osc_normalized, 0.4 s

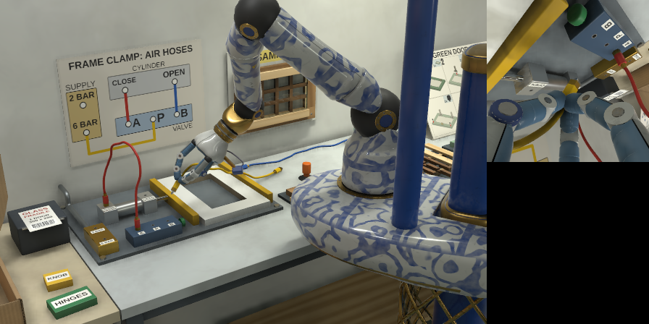R 527 91 929, 54 44 -72, 12 80 58, 1, tips 0 -11 146, 4 2 145, -8 6 146. Base. Camera -359 1292 1587, 47 -80 -38, -87 -50 -2

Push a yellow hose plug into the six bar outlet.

[-0.083, 0.494, 0.011, -0.428, -0.041, 0.162, 1.00, 0.000, 0.000, 0.000, 0.000, 0.000, 0.000, 0.001, -0.003, 0.000, 0.000, 0.000, 0.000]
